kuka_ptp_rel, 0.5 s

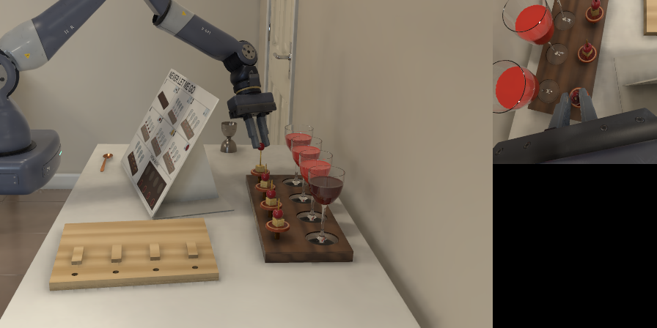R joints -17 60 59 -34 61 -81, 664 74 947, 22 -45 -87, -90 -44 0, 18. Torso joints 570. Base. Camera 500 -1331 1348, 9 95 -31, 100 -8 3

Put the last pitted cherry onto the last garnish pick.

PTP_REL {A1 -0.01, A2 0.30, A3 0.11, A4 -0.13, A5 -0.33, A6 0.27}
GRIP(11.9)
